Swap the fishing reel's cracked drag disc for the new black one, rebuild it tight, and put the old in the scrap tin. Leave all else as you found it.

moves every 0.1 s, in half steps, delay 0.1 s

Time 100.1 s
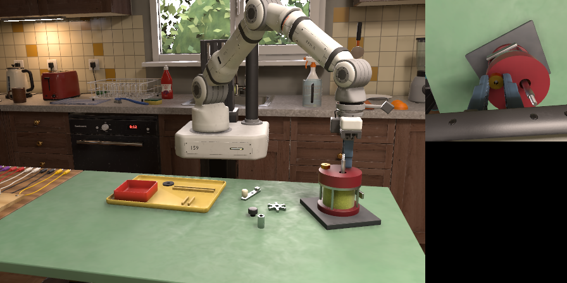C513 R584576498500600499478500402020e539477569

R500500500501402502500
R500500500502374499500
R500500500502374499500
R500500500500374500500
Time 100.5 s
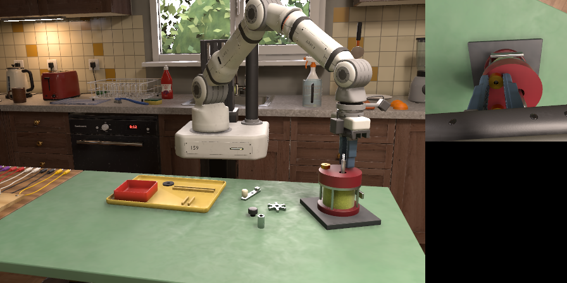C513 R584576498500600500542500409020e539478569

R500500500500374500500
R500500500500372500500
R500500500500372500500
R500500500500372500500
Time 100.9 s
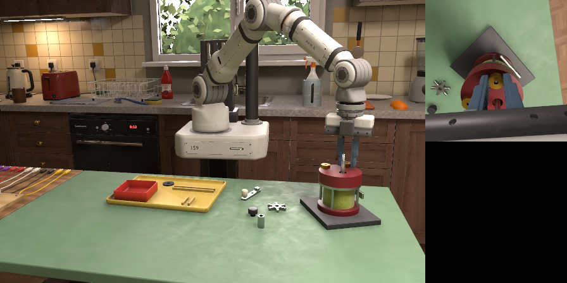C513 R584576498500600500597500475020e539478569

R500500500500374500500
R500500500500374500500
R500500500500374500500
R500500500500372500500
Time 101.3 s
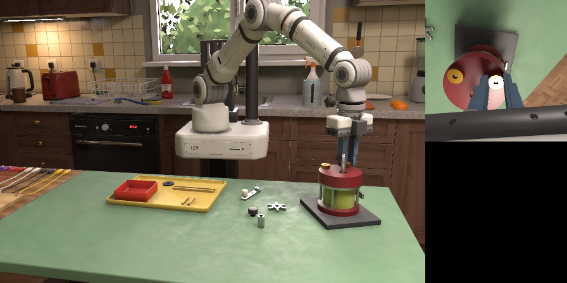C513 R585576498500600500581500559020e539478569

R500500500500372500500
R500500500500374500500
R500500500500374500500
R500500500500374500500
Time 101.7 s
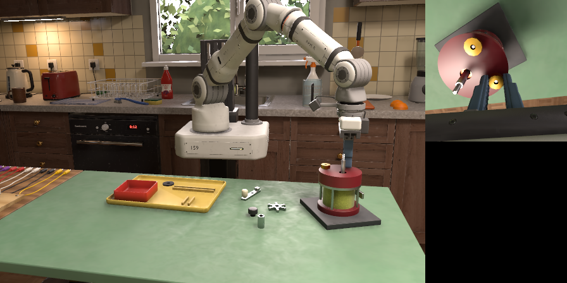C513 R585576498500600500506500600020e539477569

R500500500500372500500
R500500500500372500500
R500500500500372500500
R499500498500374500500
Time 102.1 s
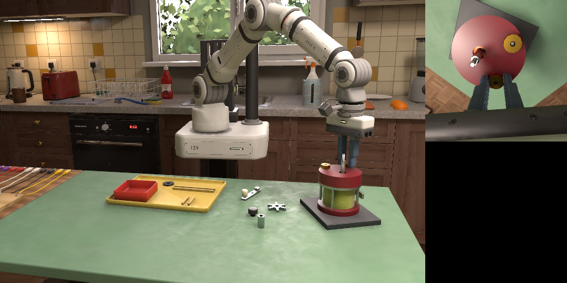C513 R585576498500600500426501567020e539477569

R499500498500374500500
R500500500500374500500
R500500500500382500500
R500500500500422500500
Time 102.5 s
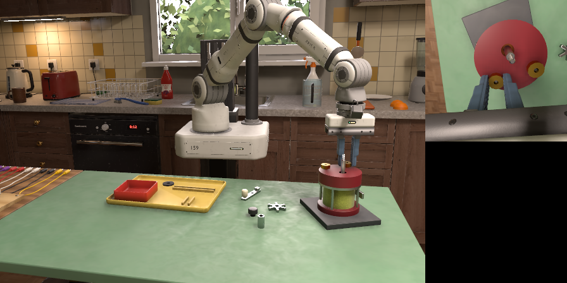C513 R585576498500600500401500486020e539477569

hold
R500500500500494500500
hold
hold
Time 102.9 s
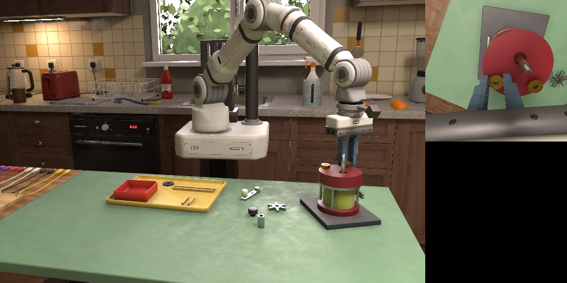C513 R584576498500600500407500462020e539477569

R500500500500500500510
hold
hold
hold
R500500500500508500500
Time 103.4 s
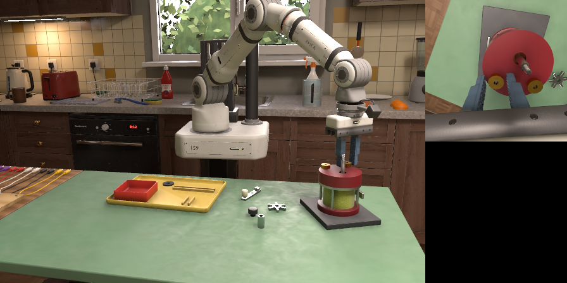C513 R585576498500600500407500462030e539477569

R500500500500546500500
R500500500500590500500
R500500500500616500500
R500500500500620500500
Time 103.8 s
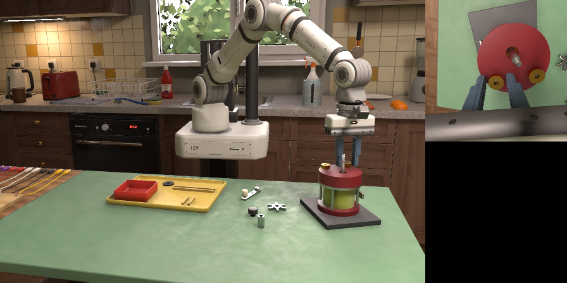C513 R585576498500600500400500503030e539478569

R500498500500620500500
R500498500501620502500
R500498500501622502500
R500500500500622500500
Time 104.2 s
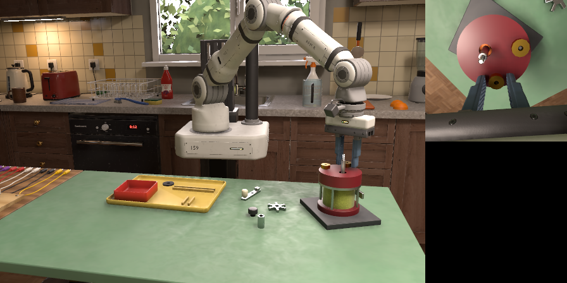C513 R585576498500600500444500583030e539478569

R500500500498620501500
R500500500498620501500
R501500502500620500500
R500500500500622500500
